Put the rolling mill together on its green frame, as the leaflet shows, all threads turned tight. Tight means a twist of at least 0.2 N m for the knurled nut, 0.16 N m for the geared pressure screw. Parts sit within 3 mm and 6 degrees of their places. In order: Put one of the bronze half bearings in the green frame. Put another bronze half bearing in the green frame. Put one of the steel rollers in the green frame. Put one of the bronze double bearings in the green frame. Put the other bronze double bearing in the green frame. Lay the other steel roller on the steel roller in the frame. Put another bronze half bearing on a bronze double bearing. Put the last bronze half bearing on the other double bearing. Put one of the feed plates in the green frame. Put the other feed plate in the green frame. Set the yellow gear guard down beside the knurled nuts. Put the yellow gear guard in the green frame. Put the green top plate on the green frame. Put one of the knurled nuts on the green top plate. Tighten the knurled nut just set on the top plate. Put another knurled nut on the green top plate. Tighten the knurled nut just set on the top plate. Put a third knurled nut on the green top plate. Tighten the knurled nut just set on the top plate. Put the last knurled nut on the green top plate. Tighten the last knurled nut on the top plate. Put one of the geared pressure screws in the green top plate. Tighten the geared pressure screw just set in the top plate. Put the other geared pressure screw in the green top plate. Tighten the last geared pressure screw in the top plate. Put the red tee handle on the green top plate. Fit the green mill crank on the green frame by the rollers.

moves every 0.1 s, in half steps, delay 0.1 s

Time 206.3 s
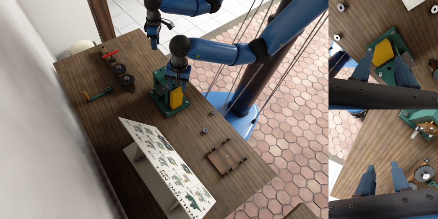C558 R486674458500600500477500403034e557635490 L513672384500600500401500515046e589630398

L549520459500406500500
L549520461500406500500
L549520461502406499500
L549520459502406499500
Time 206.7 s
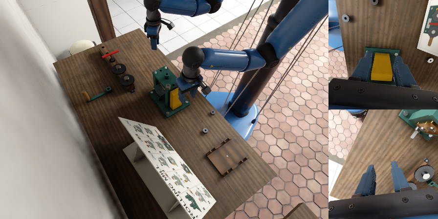C558 R486674458500600499477499403034e557635490 L524676375499600500416499446046e598634396

L549520459500406500500
L547520461499406498500
L547520461499406498500
L547520460500406500500
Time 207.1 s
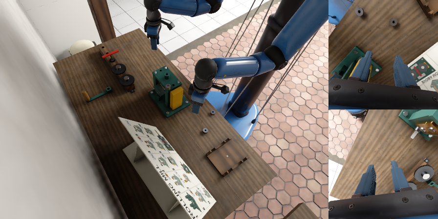C558 R486674458500600500477500403034e557635490 L534681366500600500473500404046e606637396

L549528461500404500500
L547538461500408500500
L539562468500428500500
L525582478500450500500
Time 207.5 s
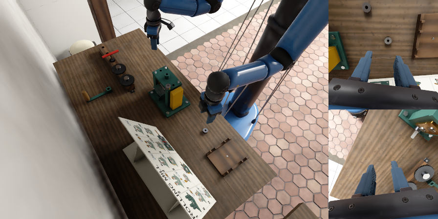C558 R486674458500600499477499403034e557635490 L545688357499600500541500409046e613638396

L514578490500474500500
L504556499498492501500
L500530500
hold
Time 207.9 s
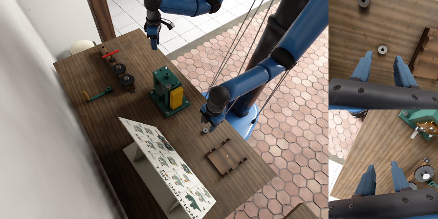C558 R486674458500600500477500403034e557635490 L547703355500600500556500417046e616639397

hold
hold
L499530502
L499560502502502499500
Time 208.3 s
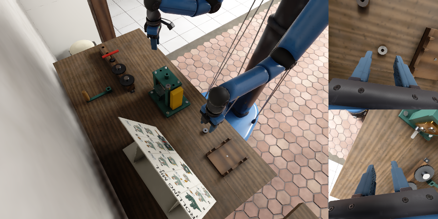C558 R486674458500600500477500403034e557635490 L547704355499600499556500417046e616639397

L498562501
L498550499500500500460
L500530500500500500460
L501510502500500500460
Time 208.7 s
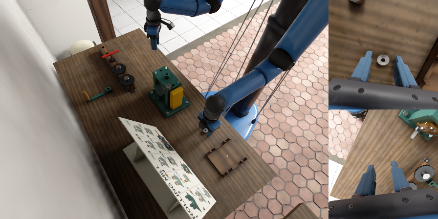C558 R486674458500600500477500403034e557635490 L547717355500600501555500417046e613638395

hold
L501500502498500501469
hold
L500500500
